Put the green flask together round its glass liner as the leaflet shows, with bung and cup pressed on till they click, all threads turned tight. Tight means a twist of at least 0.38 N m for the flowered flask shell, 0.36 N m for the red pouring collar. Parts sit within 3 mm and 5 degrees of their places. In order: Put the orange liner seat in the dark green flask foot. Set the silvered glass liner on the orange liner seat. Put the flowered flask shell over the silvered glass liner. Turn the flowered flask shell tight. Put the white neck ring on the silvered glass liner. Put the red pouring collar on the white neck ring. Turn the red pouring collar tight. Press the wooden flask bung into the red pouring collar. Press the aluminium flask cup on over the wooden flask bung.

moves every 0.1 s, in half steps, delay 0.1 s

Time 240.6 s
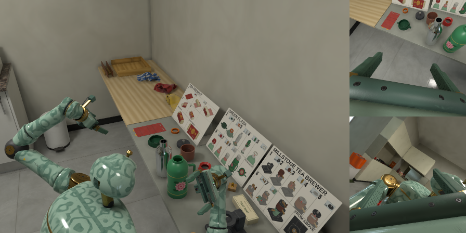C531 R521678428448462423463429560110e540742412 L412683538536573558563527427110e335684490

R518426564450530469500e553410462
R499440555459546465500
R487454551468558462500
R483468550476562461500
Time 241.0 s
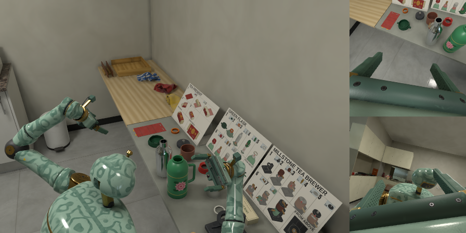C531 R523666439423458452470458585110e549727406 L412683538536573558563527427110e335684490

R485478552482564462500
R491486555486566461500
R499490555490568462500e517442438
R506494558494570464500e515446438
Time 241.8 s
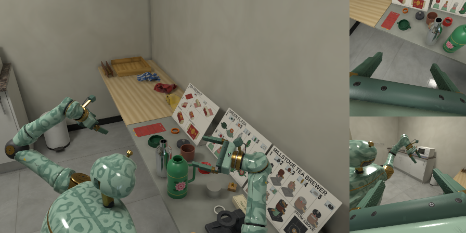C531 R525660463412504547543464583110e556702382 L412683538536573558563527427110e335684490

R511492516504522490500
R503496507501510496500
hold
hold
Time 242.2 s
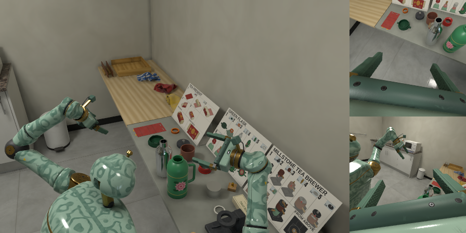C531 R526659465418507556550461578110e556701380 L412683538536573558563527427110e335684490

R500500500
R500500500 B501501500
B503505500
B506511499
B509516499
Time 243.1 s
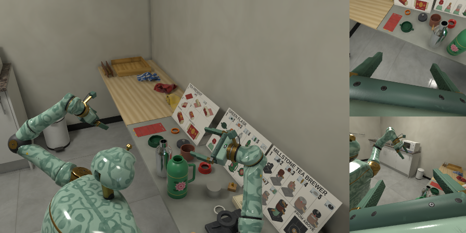C531 R524659477418507557550461577110e553701394 L410682551537573558563527427110e333684506

B521538498
B522541498
B524543497
B526545497
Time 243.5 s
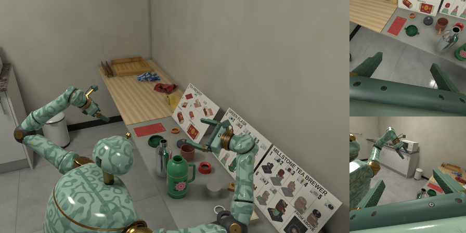C531 R522659493418507557551461577110e551701408 L408683567537573558562527427110e330684521

B526547497
B526548497
B526548497
B526547498
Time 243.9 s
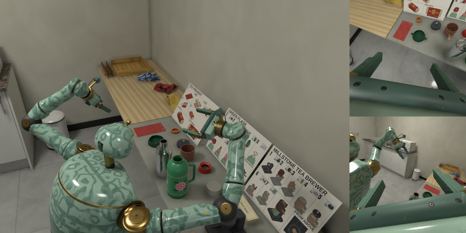C531 R518659519419507558551461577110e545701436 L405683594538573557562527426110e326684551

B526546497
B525545497
B524543498
B522540498
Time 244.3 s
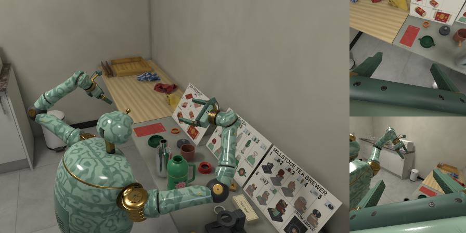C531 R515659540419507559552461576110e542701457 L402683617538573557561527425110e323684574

B520536498
B518533498
B516528498
B514524498
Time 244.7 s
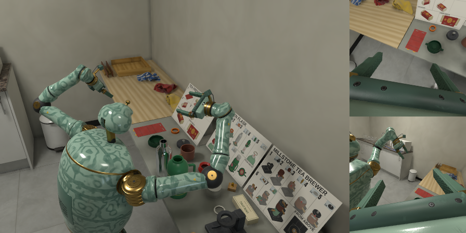C531 R512659556420507559552461576110e539701470 L401683633538573557561527425110e322684587

B510519499
B507514499
B505509499
hold
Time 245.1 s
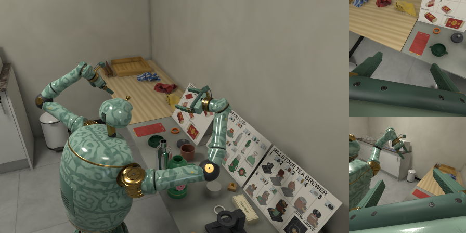C531 R511659565420507559553461576110e538701479 L400683643539573557560527425110e321684598

hold
hold
hold
hold
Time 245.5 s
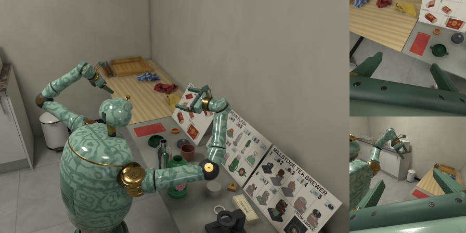C531 R511659566420507560553461575110e537701480 L400682643539573557560527425110e321684599

hold
hold
hold
hold
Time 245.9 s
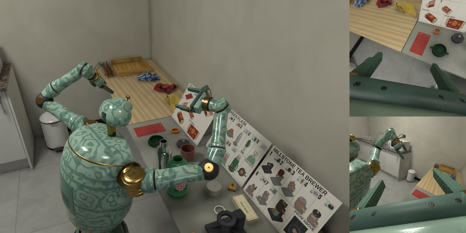C531 R511659566420507560553461575110e537701480 L400683643539573557560527425110e321684599

L501512504499500496500
L508526512500502490497
L525544520497506483500
L546558526493510481497
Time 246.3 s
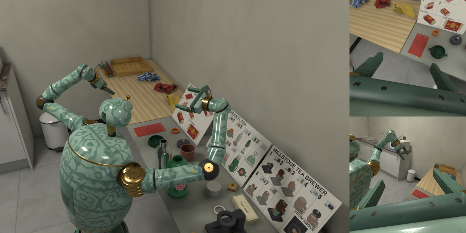C531 R511659566420507560553461575110e538701480 L402688646545570555560521423107e320691603

L568560528489516482500
L581556526489522484497
L585554525486522485500
L585552525486520487500
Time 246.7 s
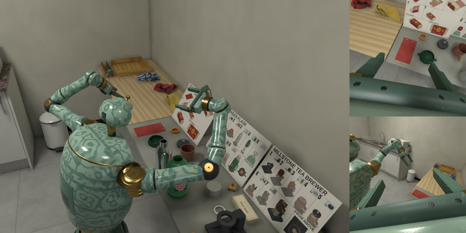C531 R511659566420507560553461575110e537701480 L419702652561568540550506414101e325701616

L585552525486518489500
L583554524485514491495
L581558526485510491500
L579558526487508492497
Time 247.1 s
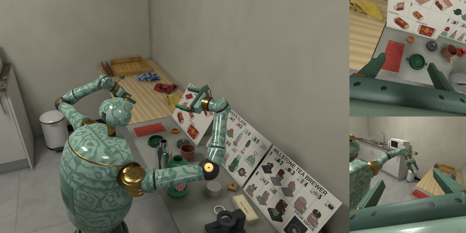C531 R511659566420507560553461575110e537701480 L436712657568568527541495409096e333705626

L577560525489506492500
L577560527489502494500
L579560528489498496500
L579560526490496496495
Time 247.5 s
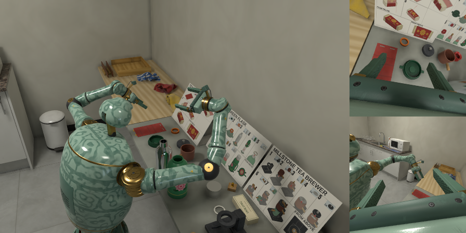C531 R511659566420507560553461575110e537701480 L453726663572567518537484408093e345712636

L579556526492492499500e574540533
L581554526492490501497e582538530
L583552524493488505500e589536525
L585554525493486507500e596532520
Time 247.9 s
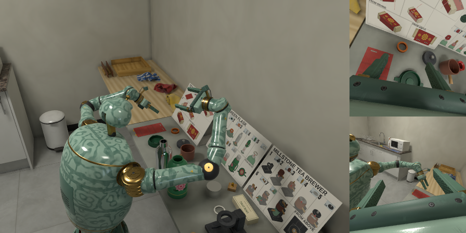C531 R511659566420507560553461576110e537701480 L474740670571569517543477413085e367723646

L583552522496484511500
L580556522497482518496
L576560519498482522500
L570566518499482528500
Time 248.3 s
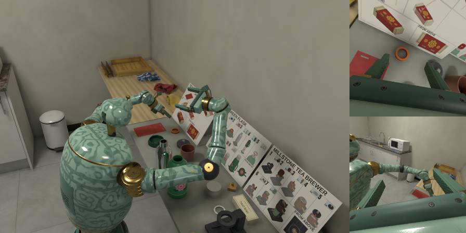C531 R511659566420507560553461575110e537701480 L490751674561576521554479418081e385727648

L556572516503482533500
L542570513504484535500
L525552510503488529500
L511534508503492521497
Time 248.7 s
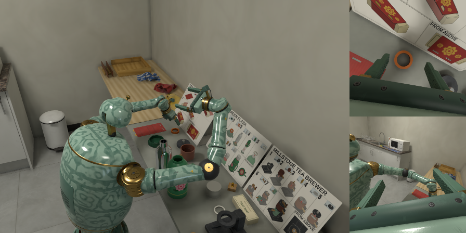C531 R511659566420507560553461575110e537701480 L502767676539588527566494425081e409726644

L501524504502494511500
L498520502
L498528502
L498534500
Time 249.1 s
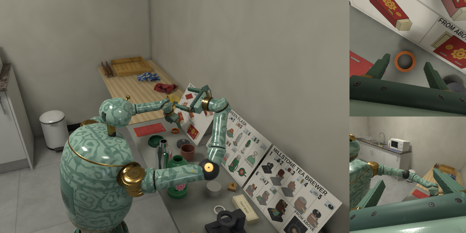C531 R511659566420507560553461576110e537701480 L503773677531590529568500427078e416727642

L498530498
L500518500
L500508500
hold
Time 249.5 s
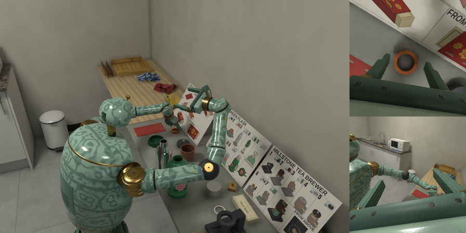C531 R511659566420507560553461575110e537701480 L503778678531590529568500427078e417730641

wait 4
L498498500
hold
hold
L496508497
L496520499
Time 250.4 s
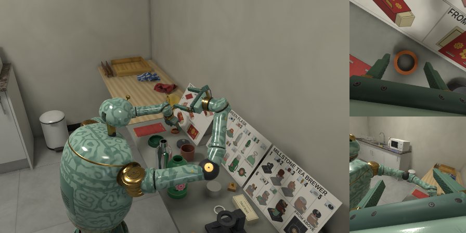C531 R511659566420507560553461576110e537701480 L503779677531590529568500427078e416730641

L496526499
L496524499
L496514499
hold
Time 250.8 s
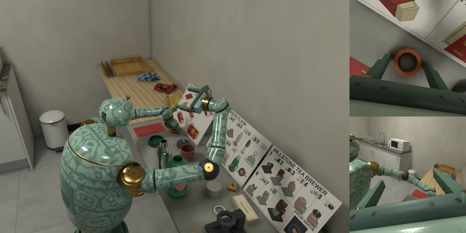C531 R511659566420507560553461576110e537701480 L502784677531590529568500427078e416733641

hold
L500498498500500502494
hold
L498498498500502500494
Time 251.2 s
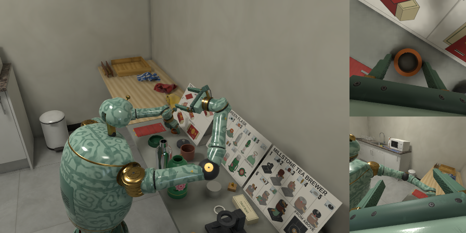C531 R511659566420507560553461575110e537701480 L502784677531591529568500427072e416733641

L498498500
L498498500500500500494
hold
L500498498500500500494
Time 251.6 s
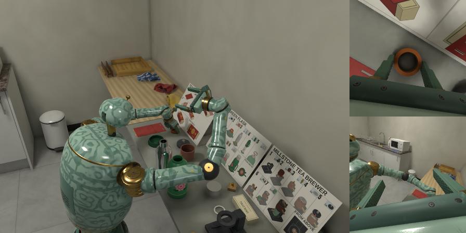C531 R511659566420507560553461576110e537701480 L502784677531591529568500427060e416733641

hold
L500498500500500498494
hold
hold
L498484500
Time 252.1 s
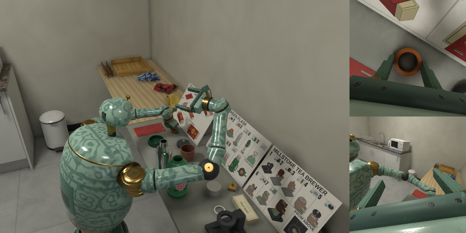C531 R511659566420507560553461576110e537701480 L502784677531590529568500427059e416733641

L498464498
L493438495
L486416487
L476408476500502502500
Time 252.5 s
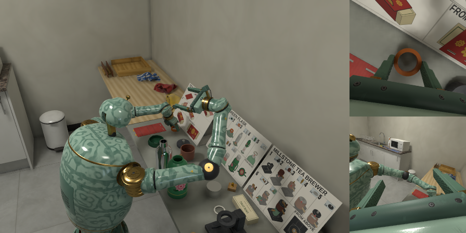C531 R511659566420507560553461576110e537701480 L501774677532590529568500427059e413727643

L464412461
L451426445
L438444435
L429470427
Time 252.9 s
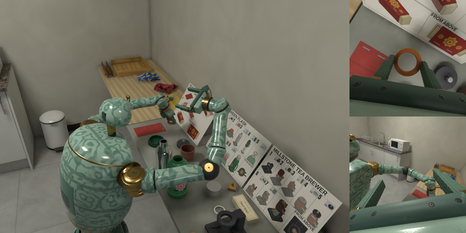C531 R511659566420507560553461576110e537701480 L494758669532590529567500426059e406720646

L428494423498502502500
L430520425
L433542430498502502500
L447564444
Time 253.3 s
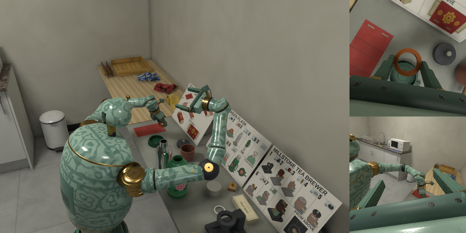C531 R511659566420507560553461576110e537701480 L479756653532590529567500425059e392719648

L462574459
L480562476
L491540490500502500500
L496520497
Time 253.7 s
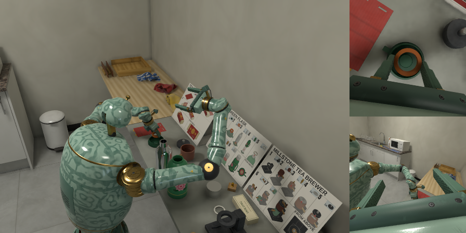C531 R511659566420507560553461576110e537701480 L471771643532591528566500425059e384726648

hold
hold
L498498498
L498500498
L500508500
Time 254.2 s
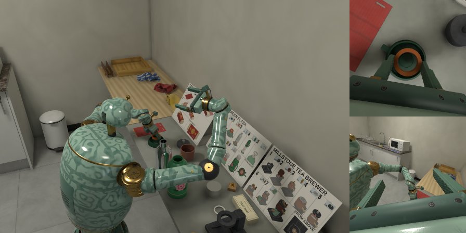C531 R511659566420507560553461576110e537701480 L471773643532591528566500424059e384727648

L500516500
L500526500
L500530500
L498528500
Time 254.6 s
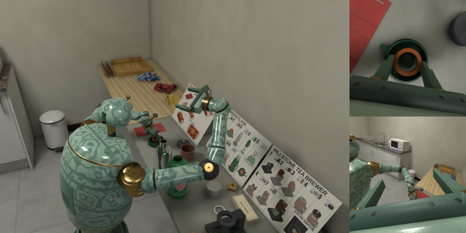C531 R511659566420507560553461576110e537701480 L471778643532591528566500425059e384729647

L498522498
L498516498
L500510500
L500504500
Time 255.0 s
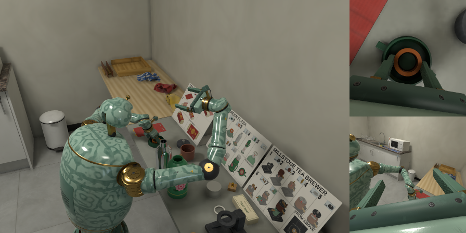C531 R511659566420507560553461575110e537701480 L471782643532591528566500424059e384731647

hold
hold
L498498500500500500510
L498500500500500500507
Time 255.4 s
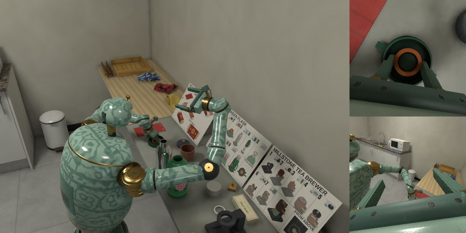C531 R511659566420507560553461575110e537701480 L471782643532591528565500424069e384731647

hold
hold
L500498500
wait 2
L500486498
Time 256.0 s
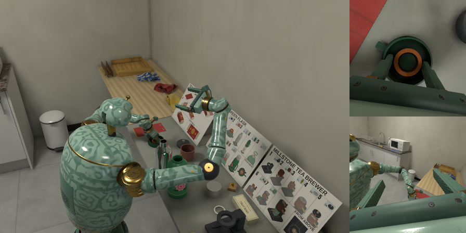C531 R511659566420507560553461576110e537701480 L471783643532591528566500424066e384731647

L500470498
L501450496500504502500
L500434490497508504500
L507422473497514504500
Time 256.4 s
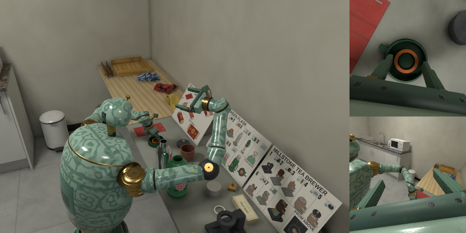C531 R511659566420507560553461576110e537701480 L471772642532591526563500423066e384727648

L514422454497518506500
L521432435495520507500
L526444421495520507500
L527456415497520506500
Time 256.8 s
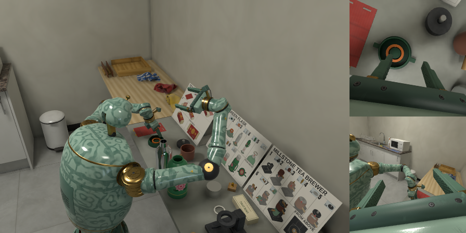C531 R511659566420507560553461576110e537701480 L476757629531593519551500414066e394720648

L527464411497520506500
L527474413497520506500
L524482421497518506500
L518488442497512506500
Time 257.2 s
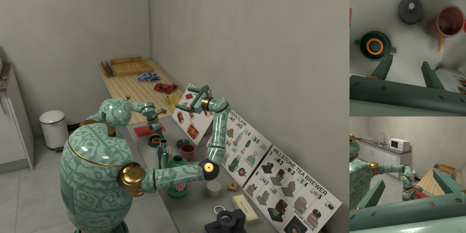C531 R511659566420507560553461576110e537701480 L482751610529595513538500408066e409716645

L512492466497508504500
L505496485
L499500496
L498500498
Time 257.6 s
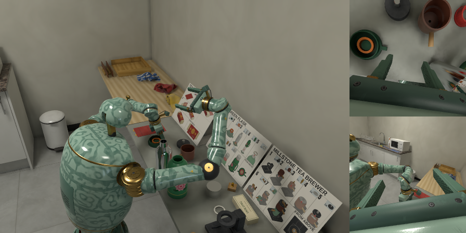C531 R511659566420507560553461576110e537701480 L483751606528595510535500406066e413715644

hold
R498498498 L500498500
R496490497e497498506 L498488500e494486499
R494474497e494490511 L498474500500500498500e490468496
R493460495502500498500e490476512 L496460497e489454492
